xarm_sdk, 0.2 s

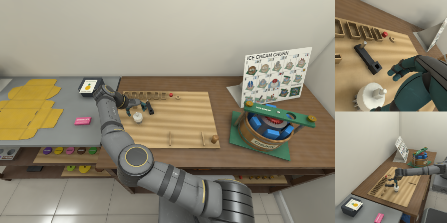R 481 318 943, 0 0 -100, 51 -86 0, 62, tips 13 2 104, 20 77 105, 5 77 105. Base. Head 0 52. Camera 15 160 1543, 61 0 -79, 0 -100 0
arm.set_servo_cartesian([480.6, 317.7, 943.5, -179.9, -0.1, 30.4])
arm.set_gripper_position(654)
arm.move_thumb(13.1, 2.0, 104.0)
arm.move_index(20.4, 76.7, 105.4)
arm.move_middle(5.4, 76.6, 105.0)
base.move(0.0, 0.0, 0.0)
head.move(0.0, 52.1)

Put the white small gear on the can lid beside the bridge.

arm.set_servo_cartesian([480.3, 316.8, 922.5, -179.9, -0.2, 30.4])
arm.set_gripper_position(660)
arm.move_thumb(13.1, 1.5, 104.0)
arm.move_index(20.3, 76.7, 105.0)
arm.move_middle(5.4, 76.9, 105.0)
head.move(-0.2, 52.0)
